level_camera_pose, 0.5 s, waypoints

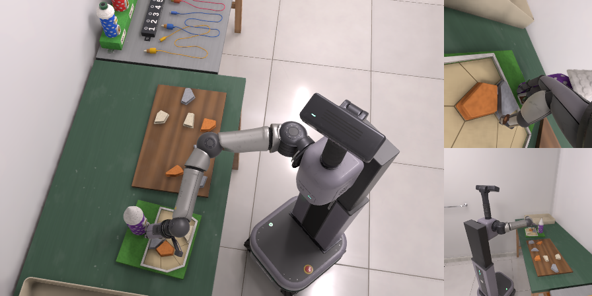R -256 1655 474, 0 99 16, -100 0 2, 38, tips 12 5 105, 12 74 105, 5 37 62, -8 34 55. Base. Camera 2614, -1 89 45, 100 1 0
R436914369500599516400500502038t500500500i500500500m500500500r500500500 B500500500

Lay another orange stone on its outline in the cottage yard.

R453905401501600501411500545040t500499500i500501500r499500500
